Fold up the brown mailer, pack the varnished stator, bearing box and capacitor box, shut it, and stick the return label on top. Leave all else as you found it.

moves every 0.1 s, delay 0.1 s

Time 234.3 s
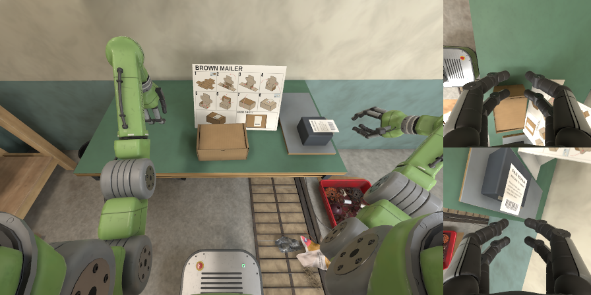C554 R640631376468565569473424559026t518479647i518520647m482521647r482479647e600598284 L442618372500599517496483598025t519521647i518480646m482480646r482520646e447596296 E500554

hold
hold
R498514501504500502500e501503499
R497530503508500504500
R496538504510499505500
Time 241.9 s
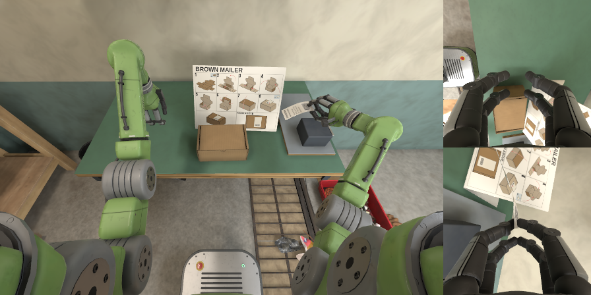C554 R590622393459537584476407529000t518495646i518506646m482506645r482495646e573617278 L442620373500599517496483598025t519521647i518480646m482480646r482520646e447597296 E500554

R447498511496499495500
R447499509497498495500
R447498506498498496500
R446499503499498497500
R446499501500498498500
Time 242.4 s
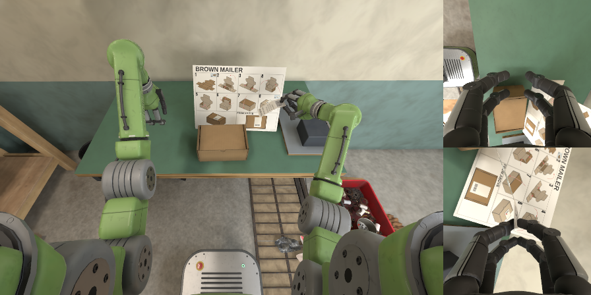C554 R563622397461544581468411533000t518495646i518506646m482506645r482495646e562618277 L442620373500599517496483598025t519521647i518480646m482480646r482520646e447597296 E500554

R446499499502498498500
R446499494505498500500
R446500488507498501500
R449500483509498502500
R451500480510498502500
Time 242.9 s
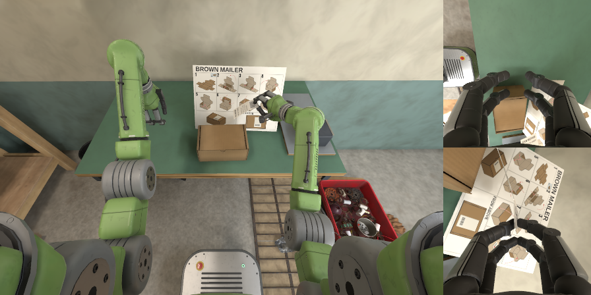C554 R538622395459539582467409526000t518495646i518506646m482506645r482495646e555621272 L442620373500599517496483598025t519521647i518480646m482480646r482520646e447597296 E500554

R453501475512499503500
R454501470514499505500 L501499499
R458502466514499506500 L505499499499500500500
R463501467514498506500 L511499499498500500500
R474501475514498504500 L526499500497500500500
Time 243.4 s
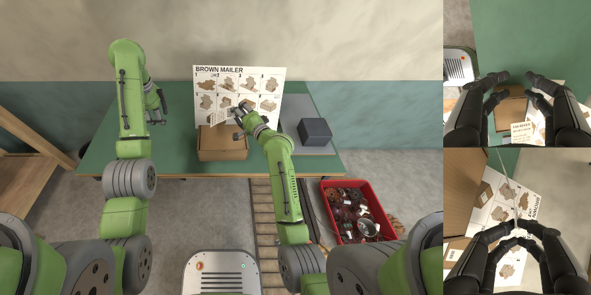C554 R513622380455515588474404503000t518495646i518506646m482506645r482495646e550630250 L444620373500599516496484599025t519521647i518480646m482480646r482520646e448596296 E500554

R485503485512499503500 L541499501496500500500
R494508494507499500500 L553499502495500500500
R498512498503499496500 L559499502495500500500
R500514499501500494500 L559499502496500500500
R501514499501500492500 L552499501496500500500
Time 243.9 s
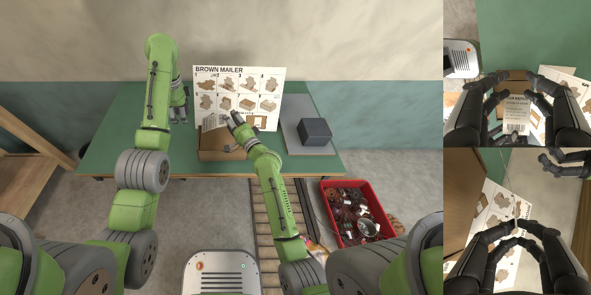C554 R508626376455506589471405492000t518495646i518506646m482506645r482495646e550634245 L469620374499600507496493600025t519521647i518480646m482480646r482520646e459589299 E500554

R501513498500500490500 L539499500497500499500
R502510499500500489500 L525502499497500499500
R501509499500500488500 L513512499
R501508499501500487500 L506522499
R500507499500500485500 L502529499
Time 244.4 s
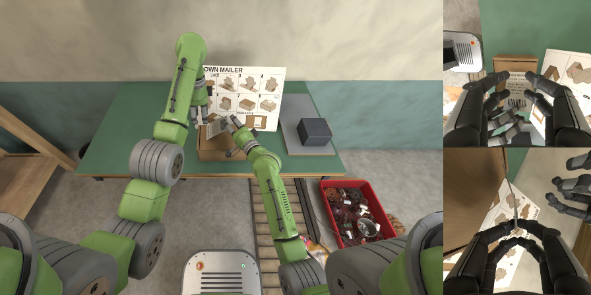C554 R509632376457514589453412491000t518495646i518506646m482506645r482495646e550634245 L481624374500600503496497600025t519521647i518480646m482480646r482520646e465589302 E500554

R500506499500500484500 L502531499
R500504499500500486500 L502532499
R500503499501500488500 L502531499
L502528499
R500500499500500497500 L502524499
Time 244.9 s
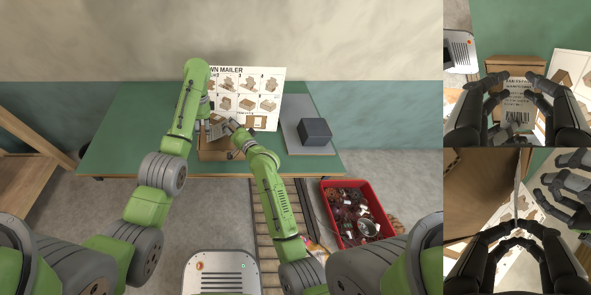C554 R510634376461523589435424491000t518495646i518506646m482506645r482495646e550633246 L483639374500600503496497600025t519521647i518479646m482479646r482521646e465599301 E500554

R500499499 L502519498
L502516498
L502512499
L502509499
L502505499
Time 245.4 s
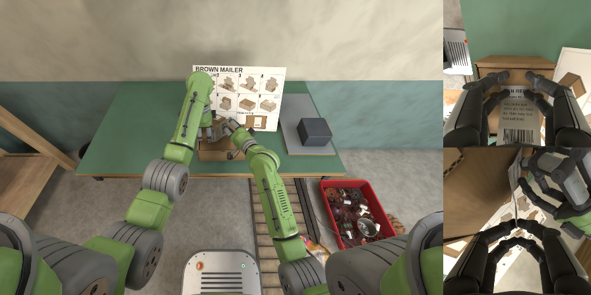C554 R510635376461523589434425491000t518495646i518506646m482506645r482495646e550633246 L484648374500600503496497600025t519521647i518479646m482479646r482520646e466606300 E500554

L503503499
L504502499
L504502499m500499501r500502501
hold
hold
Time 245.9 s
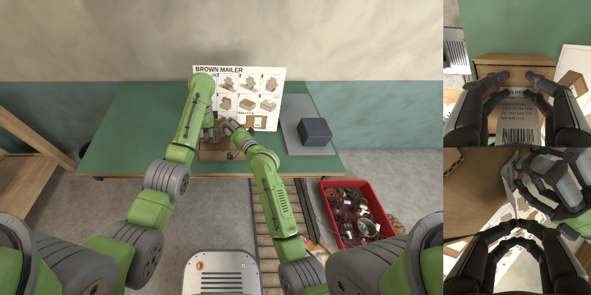C554 R510635376461523589434425491000t518495646i518506646m482506645r482495646e550633246 L485649375500600503496497600025t519521647i518479646m482480646r482520646e466606300 E500554

Lr500503501
hold
Rt500507496i500489495m500489495r500511495
Rt500502499i500496499m500496499r500504499 L500502498m500498501
Rt500499500i500501500m500501500r500499500 L500503498
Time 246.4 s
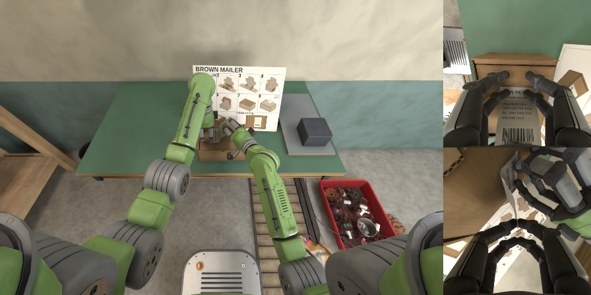C554 R510635376461523589434425491000t518494646i518506646m482506646r482494646e550633246 L485649374501600504496497600025t519521647i518479646m482480646r482520646e466606300 E500554

Rt500499500i500501500m500501500r500499500 Lr500503502
Rt500498500i500502500m500502500r500498500
Rt500498500i500503500m500502500r500498500 Lm500497501r500504501
Rt500495500i500506500m500505500r500494500 Lr500504501
Rt500489500i500510500m500509500r500490500
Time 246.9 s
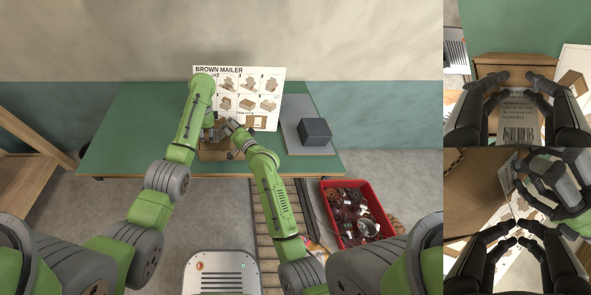C554 R510634376461523589435425491004t518490646i518510646m482510646r482491646e550633246 L486649375501600504496496600025t519521647i518479646m482480647r482521646e466607300 E500554

Rt500487500m500509500r500491500 Lm500497501
Rt500489500r500493500
Rt500493500
hold
Rt500499501 Lm500496501
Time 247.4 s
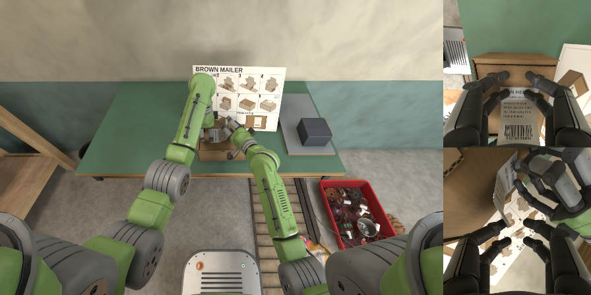C554 R510634376461523589435425491026t518476646i518518646m482518646r482481646e550633246 L486649375500600504496496600025t519521647i518479646m482480647r482521646e466607300 E500554

Rt500501501 Lr500504502
Rt500502501
Rt500502501
hold
Rt500501500 Lr500505501
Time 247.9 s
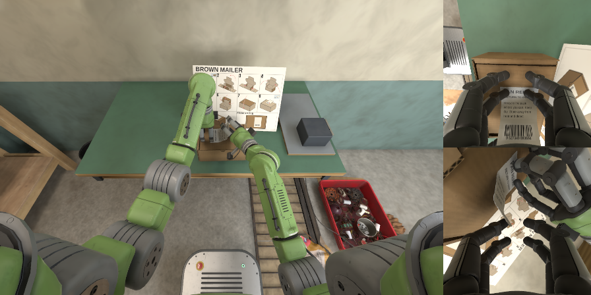C554 R510634376461523589434425491023t519479647i518518646m482518646r482481646e550633246 L486649375501600504496496600025t519521647i518479646m482478647r482521647e466607300 E500554

Rt500501500
Rt500501500 L499503499
hold
Rt500501500
Lm500498500
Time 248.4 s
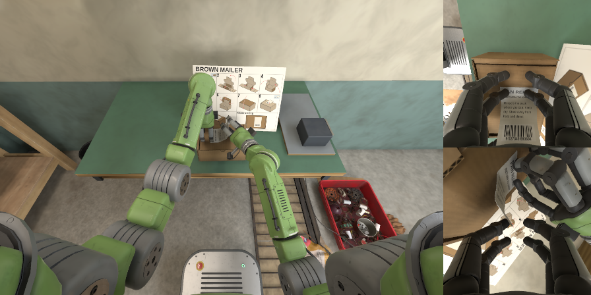C554 R510634376461523589435425491022t519481647i518518646m482518646r482481646e550633246 L486649375501600504496496600025t519521647i518479646m482478647r482521647e466607301 E500554

R502500499
R505500499 Lm500499500
R515501498
R524501497
R528498497499500500500 Lm500500501
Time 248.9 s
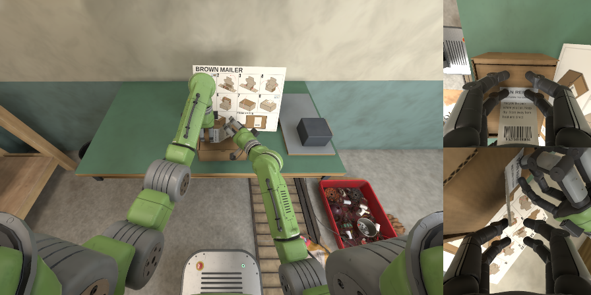C554 R515635376461523589435425491022t519481647i518518646m482519646r482481646e550633245 L486649375501600504496496600025t519521647i518479646m482478646r482521646e466607300 E500554

R526499498497500499500
R521495504493500497500
R517492509489500495500 L499503499
R514488513487500494500
R514487514486500494500 L500503499
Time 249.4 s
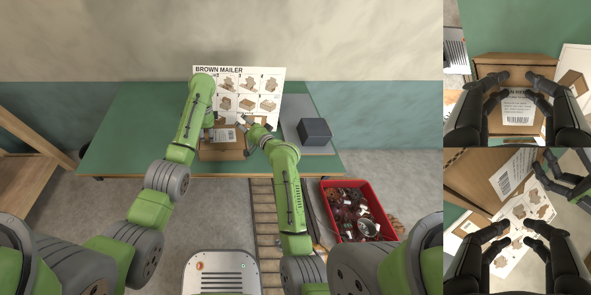C554 R526632378462537585430428500021t519481647i518518646m482519646r482481646e550630251 L486649375501600504496496600025t519521647i518479646m482478647r482522647e466607301 E500554

R516487512487501494500 L502503499
R519487510487501494500 L506503499m500500501
R523487508488500494500 L510503499m500500501
R527487508489500495500 L513503499m500500501r500503501
R529488507489500495500 L515503499m500499500r500502501
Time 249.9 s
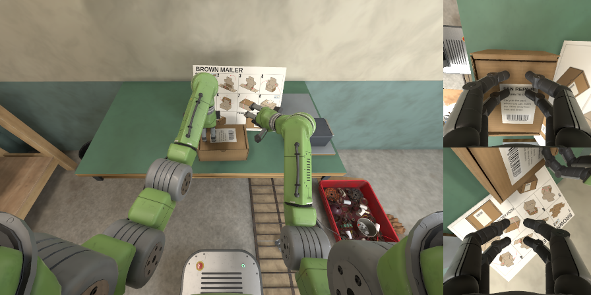C554 R535627383466556576424436514021t519481647i518518646m482519646r482481646e552624264 L488649375500600504496496600025t519521647i518479646m482479647r482523647e468606301 E500554

R530489506489500495500 L518503499m500499500
R529490504490500495500 L520503499r500501501
R528492502492500496500 L522503498m500499500
R526493500493500497500 L523503498r500501501
R525494499495500498500 L524503499
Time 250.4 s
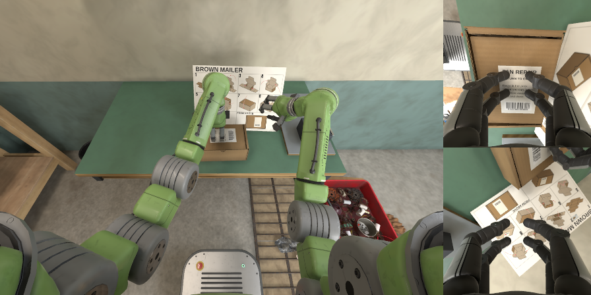C554 R551623385471571564420445524021t519481647i518518646m482519646r482481646e557613277 L499649375500600504496496600025t519521647i518479646m482479647r482522647e473604302 E500554

R524495498496501498500 L525503499r500501501
R523496498496501498500 L525503499
R518496498497500498500 L516503498
R513498497497500498500 L507503498
R506498498 Lt500501500
